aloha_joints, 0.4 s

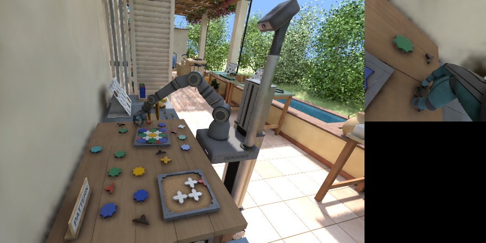R joints 36 39 8 89 8 15 -19, 562 -244 14, 0 0 -100, 95 -32 0, 19, tips 13 17 105, 13 61 105, 5 36 62. Torso joints 525. Base. Camera 548 849 561, -24 -87 -43, -97 24 7
[0.621, 0.685, 0.146, 1.561, 0.137, 0.267, -0.332, 0.24, 0.013, 0.017, 0.105, 0.013, 0.061, 0.105, 0.005, 0.036, 0.062, 0.525, 0.000, 0.000, 0.000]

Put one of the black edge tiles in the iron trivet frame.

[0.621, 0.685, 0.146, 1.564, 0.137, 0.263, -0.332, 0.12, 0.013, 0.024, 0.105, 0.012, 0.056, 0.105, 0.006, 0.036, 0.063, 0.525, 0.000, 0.000, -0.001]
